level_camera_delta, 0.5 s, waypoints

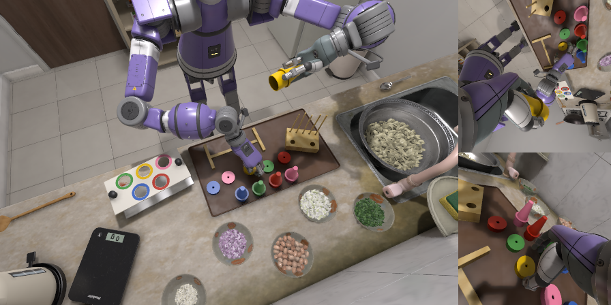R 65 801 341, 0 100 0, 69 0 -72, 64, tips 15 7 124, 24 86 126, 6 86 125, -10 40 66. L 127 454 426, -88 4 -48, 21 -86 -46, 33, tips 15 -22 124, 23 -70 125, 5 -70 125, -10 -43 56. Base. Camera 855, -2 90 44, 100 2 0

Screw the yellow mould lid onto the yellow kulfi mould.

R500530500500500500490t500506500i500496500m500495500r500500500 L499500500500500500485t501471491i498516496m500517493r500500500 B500500500
